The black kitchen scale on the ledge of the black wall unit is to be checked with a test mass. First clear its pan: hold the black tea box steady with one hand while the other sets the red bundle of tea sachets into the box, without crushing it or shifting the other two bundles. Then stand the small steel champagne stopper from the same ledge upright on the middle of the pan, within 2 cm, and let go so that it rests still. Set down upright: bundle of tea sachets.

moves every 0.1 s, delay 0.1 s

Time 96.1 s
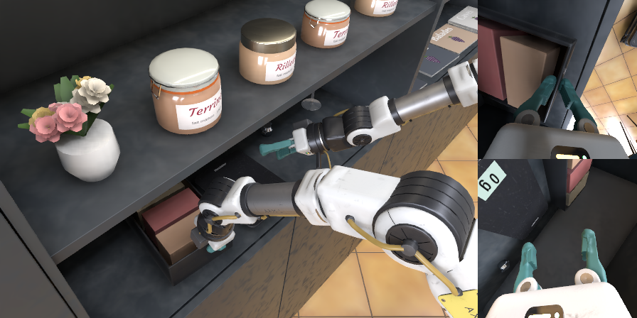C545 R517653410415550516449429452072e626585383 L483678367483596520563527427005e551593318

R512496524486512504500 L497498522501490501500
R511497524486512505500 L497498519501491501500
R511497524486513505500 L497498516501493501500
R510497523486513505500 L497498513501494501500
R509497522486512505500 L498498510501495501500
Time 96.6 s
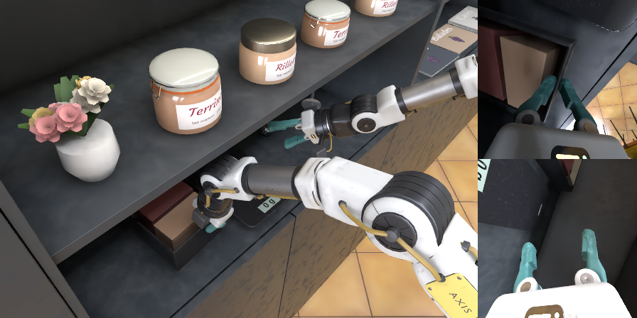C545 R523652423416548523448416483072e631587388 L481678378479596517574527439005e551601324

R509497523486512506500 L499498508
R508497523486512506500 L500498504501498501500
R508498521486512506500 L500499501500499500504
R507498520486512506500
R507498520486512506500
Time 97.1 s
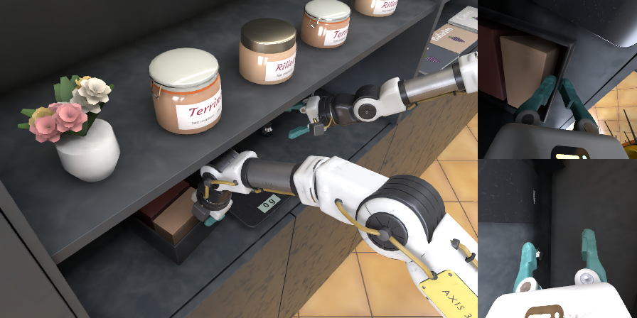C545 R526651434416546529456411515072e635590392 L481679381479596516577527442005e551604326

R506498520486512506500
R506498519486511506500
R506498518486511507500
R505498517486511507500 L501498499
R504498516486511507500 L501496499
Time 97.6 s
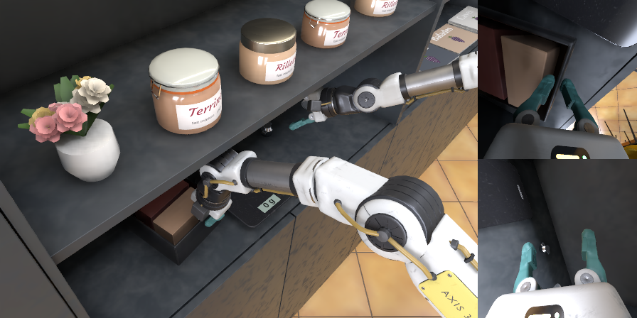C545 R529651444417545534472415545072e636594396 L481678381479596516577527442010e551603326

R504498516486511507500 L501493498
R505499516486512508500 L501491498
R504499515486511508500 L502490498
R504498513486511508500 L507490495
R504498512486511508500 L512491491
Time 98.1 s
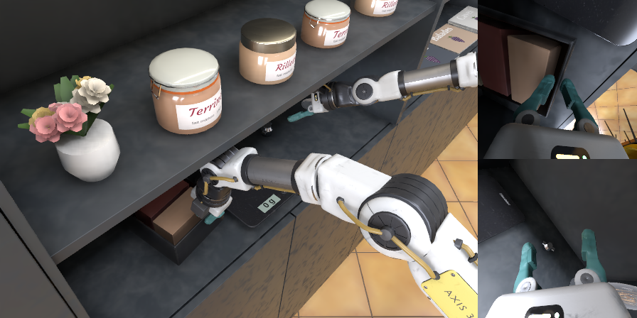C545 R531650453419544538494428569072e636597398 L481675380479596517577527442010e552600325

R504498511486511508500 L520492485
R503499511486510508500 L527494479
R502499510486510508500 L533493471500501500500
R502499509486510508500 L535492464499503500500
R502498508486510509500 L532488457499506500500
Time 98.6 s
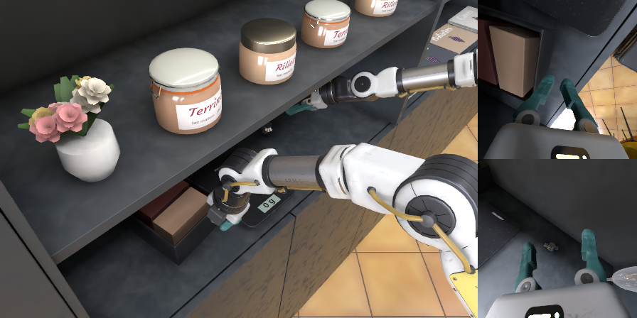C545 R532650459420543543517448584072e636599399 L493672371478596517576528442010e562584318

R503499506486510509500 L527485454500509499540
R502499506486510509500 L523483453500511499540
R502499505486510509500 L520484454499511499540
R501499504486509508500 L517486459499509499540
R501499503486509508500 L515487465499508499540
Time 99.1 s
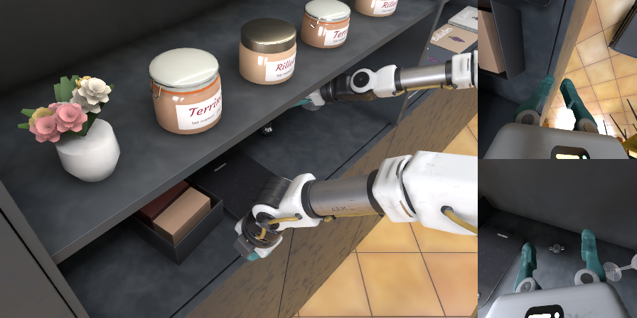C545 R533650463421541546538474589072e635600399 L505665348481596520566528430013e570570301

R501499502487508508500 L512489471500507500540
R501499501489507507500 L509491477500505500525
R502499501491506506500 L506495486499503500500
R501498500493504505500 L503498494
hold
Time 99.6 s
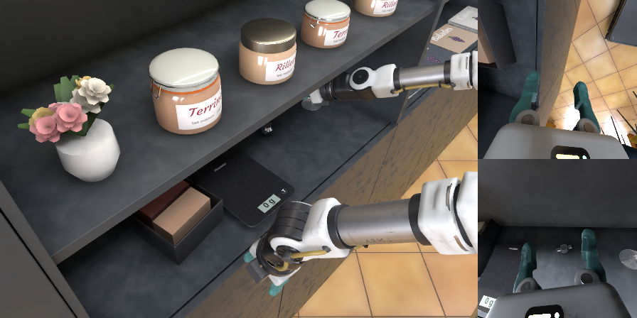C545 R533650464422541547551497586072e635601399 L510661337482596522559528424072e575566294

R501499500499501501500 L500499499500500499500
R501499499
hold
hold
hold
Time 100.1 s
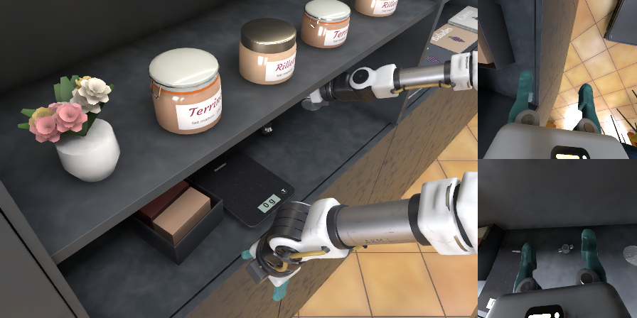C545 R533650464422541547552500585072e635601399 L509661337483596521559527424072e575566294

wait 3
R500499499 L500500498
hold
hold
R500499499
hold
hold
R501500499 L500501499
R501505499e498507499 L500506499e499507501
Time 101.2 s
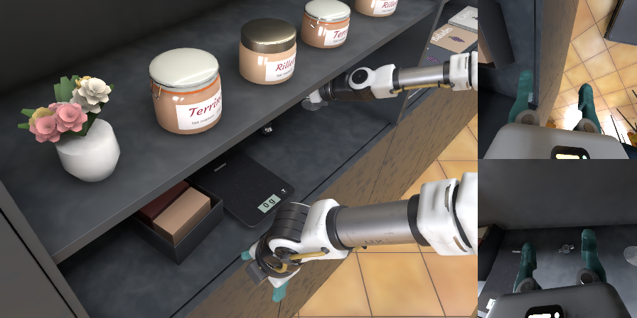C545 R532650464422541547552500585072e635601399 L509661337483596521559527424072e574566294

R501513499e498515499 L501513499e500515501
R501521499e499522500 L501520499e500522501
R501525499e500526502 L501526500e497524502
R501527499e500528502 L501528500e496524503
R501525499e499526501 L501525499e498523502
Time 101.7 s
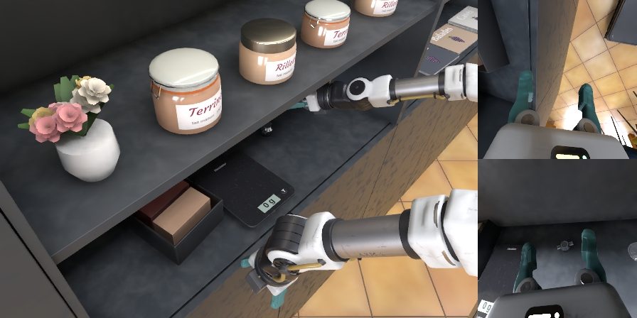C545 R532660464422541547552500585072e635611400 L509670337483596521559527424072e574576294

R501522499e499524500 L501521499e500523501
R501520498e499523499 L501520499e500523500
R501521499e499524500 L500521499e499523501
R500521499e498523500 L500522499e499523501
R500521499e498523500 L500522499e499523501
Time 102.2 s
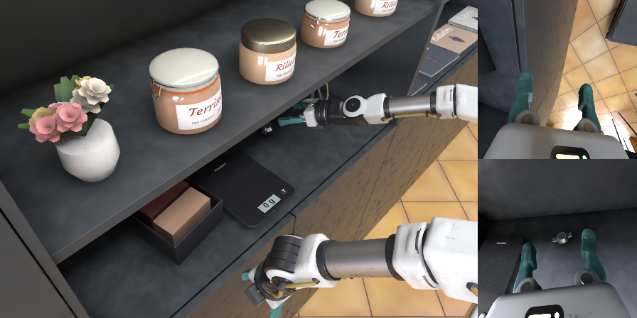C545 R532672464422541547552500585072e635623400 L509682337483596521559527424072e574587294

R501521499e499523500 L501522499e499523501
R501519499e499522500 L501519499e500522500
R501514499e498518498 L501514499e502521498
R501507499e498511498 Le502513498
Re498504499
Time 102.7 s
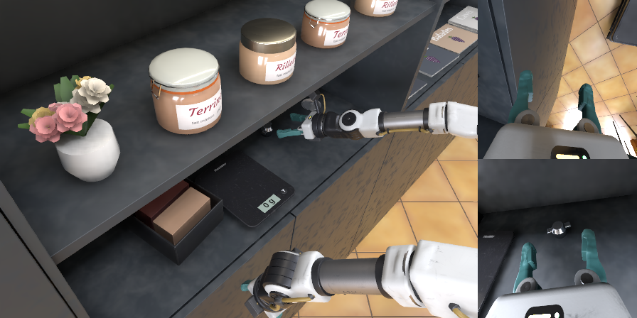C545 R532681464422541547552500585072e635632399 L509692337483596521559527424072e575598293

L500499500
hold
hold
hold
R493503503 L501499499
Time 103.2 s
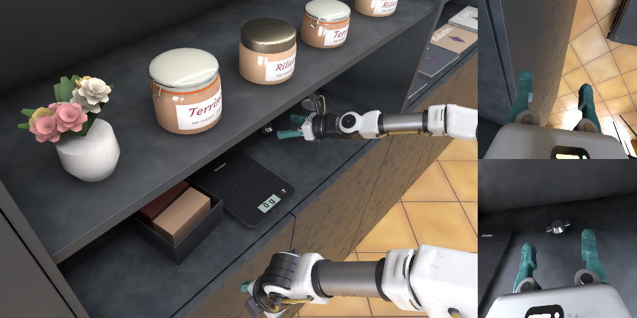C545 R532681464422541547552500585072e634632399 L509692337483596521559527424072e574597294

R486508508500499500500
R480512511
R478514513500499500500
R479513512500499500500
R483510510
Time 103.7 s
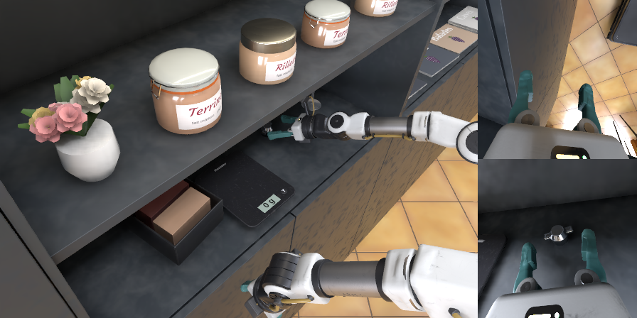C545 R524687469421541546551500586072e623644399 L509692337483596521559527424072e574597294

R487507507501499500500
R491505505
R495503502
hold
hold
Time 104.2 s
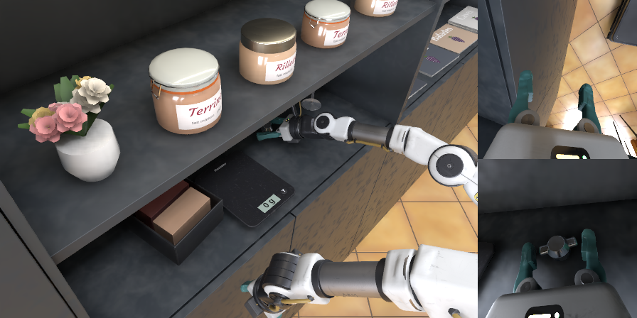C545 R518690472421541545549500587072e616653396 L509692337483596521559527424072e574597294

R502498499500500500479
hold
hold
hold
hold
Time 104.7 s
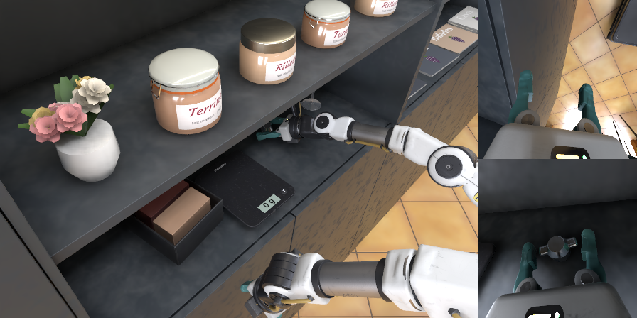C545 R519690472421541545549500587057e616653396 L509692337483596521559527424072e574597294

hold
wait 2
R500490495500500501490
R498481490
R495474482
R492473474
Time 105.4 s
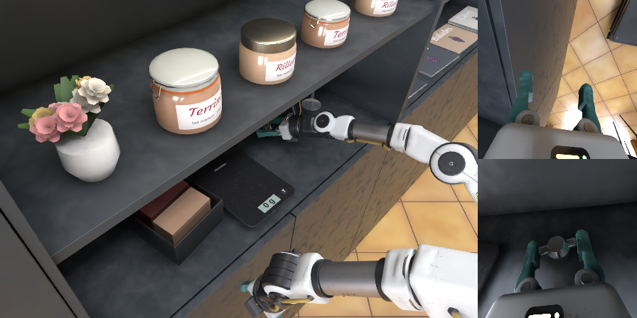C545 R518685470420540545550500587056e617646396 L509692337483596521559527424072e574597294

R487478464
R484487455
R482494450
R481497447
R482497449
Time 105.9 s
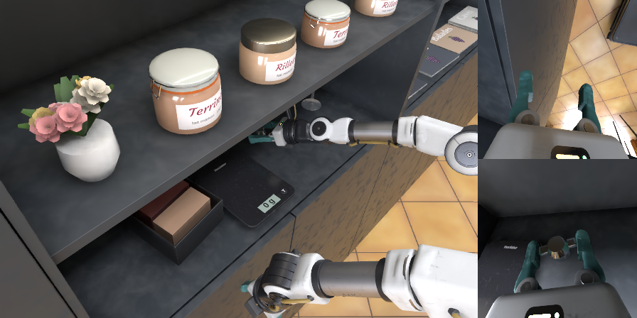C545 R510678450420540545549500587055e614631386 L509692337483596521559527424072e574597294

R482498451
R484499455
R486501460
R489504467
R491508473
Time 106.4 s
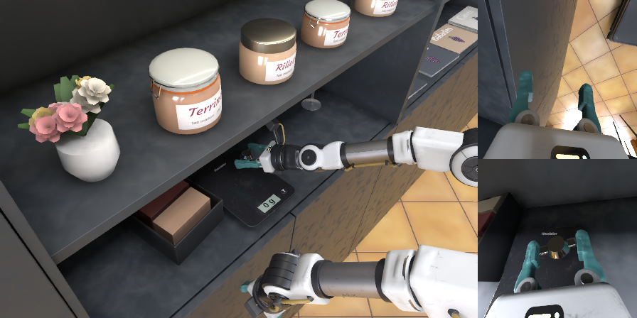C545 R501678427420541545549500587055e607625372 L509692337483596521559527424072e574597294

R494510481
R496509487
R499505494
hold
hold
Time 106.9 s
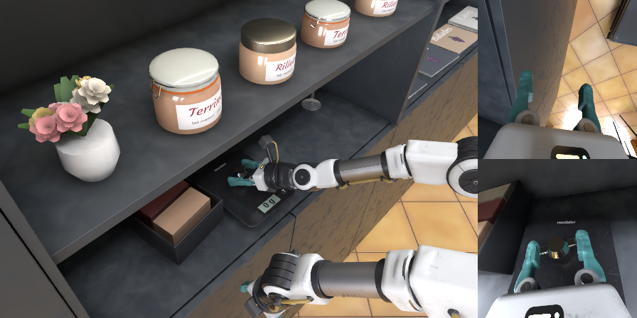C545 R498682420421541545549500587055e605626370 L509692337484596521559527424072e574597294

hold
R501499499
R501500499
R501502500
R502505500
R502505500
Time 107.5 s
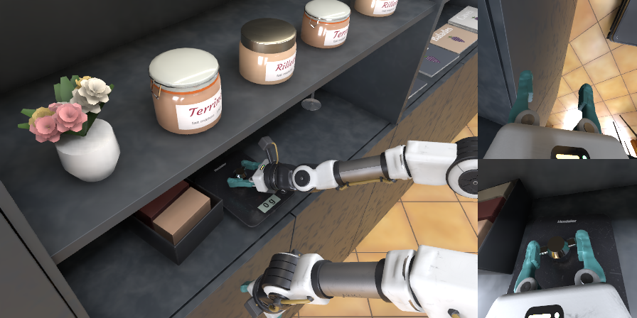C545 R498683420421541545549500587055e605627370 L509692337483596521559527424072e574597294

R501504499
R501503500
R501502500500500500516
hold
hold
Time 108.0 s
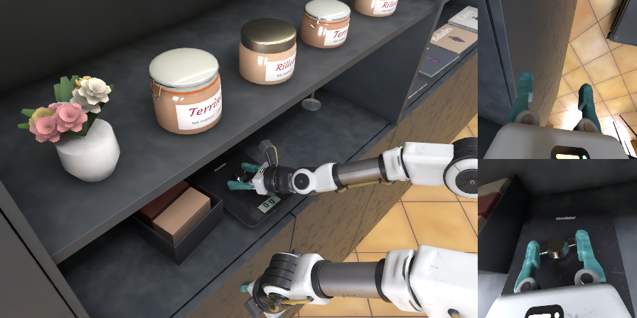C545 R498685420421541545549500587055e604628371 L509692337483596521559527424072e574597294

hold
hold
hold
hold
hold
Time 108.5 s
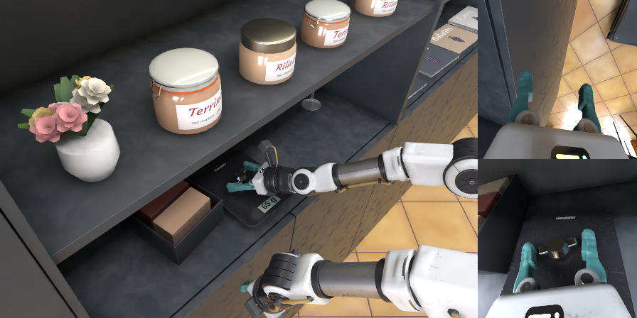C545 R498686420421541545549500587072e604628371 L509692337483596521559527424072e574597294

R507493497
R513487493
R521481489
R526478486
R532475482
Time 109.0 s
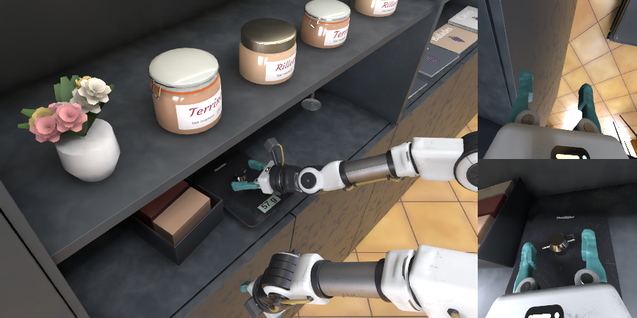C545 R504681416421541545549500587072e611619370 L509692337484596521559527424072e574597294

R537475479
R539478479
R538481479
R534484481e525477480
R529486484e521482480
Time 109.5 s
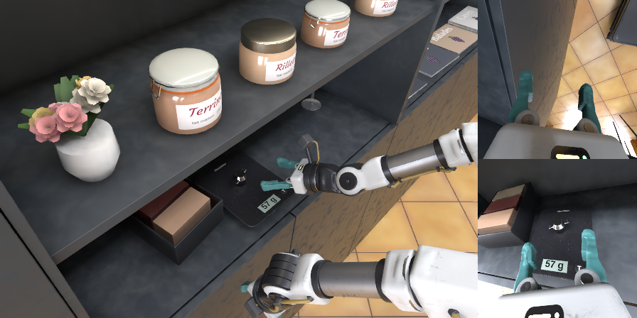C545 R521670406420540545549500587072e626604363 L509692337484596521559527424072e574597294

R524488487e519486484
R519491489e516490488
R512495493e509495493
Re503498497
hold
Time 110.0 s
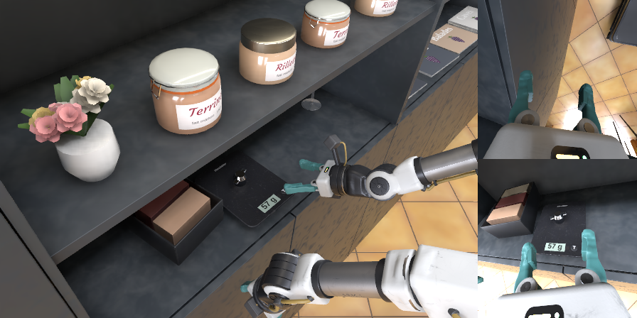C545 R531665401420541545549500587072e633599357 L509692337484596521559527424072e574597294

hold
hold
hold
hold
hold
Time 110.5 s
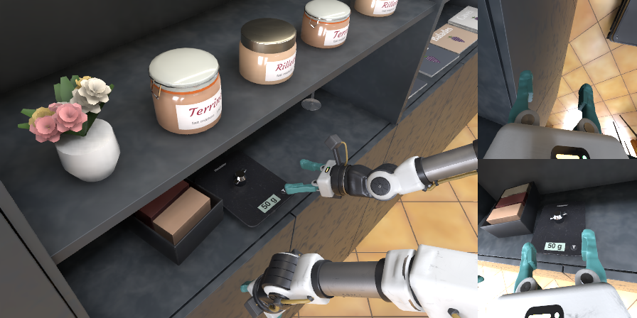C545 R531666401421541545549500587072e633599357 L509692337483596521559527424072e574597294

hold
hold
hold
hold
hold
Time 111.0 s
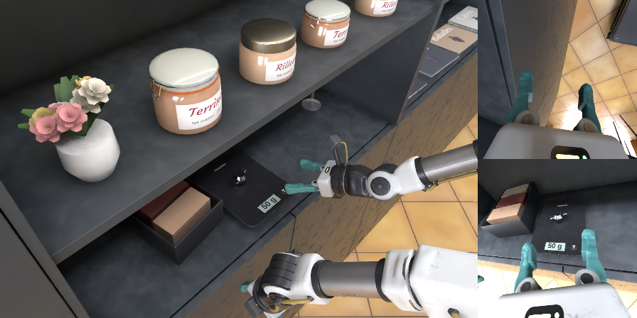C545 R531666401421541545549500587072e633599357 L509692337483596521559527424072e574597294

done
